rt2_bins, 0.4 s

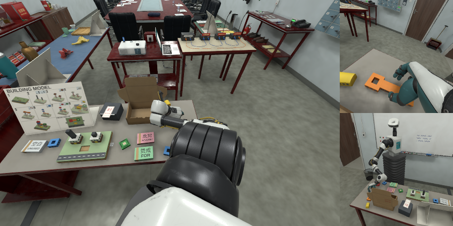R 246 -617 57, 19 -31 -93, -84 -54 0, 41, tips 15 19 124, 24 75 125, 6 75 125, -10 40 66, -21 39 60. Base. Head -65 48. Camera 26 -74 729, 29 -60 -75, -90 -43 0

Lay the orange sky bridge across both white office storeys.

0 126 126 119 130 130 130 145 128 128 128 128 128 128 128 128 128 128 128 128 128 128 128 128 128 128 128 128
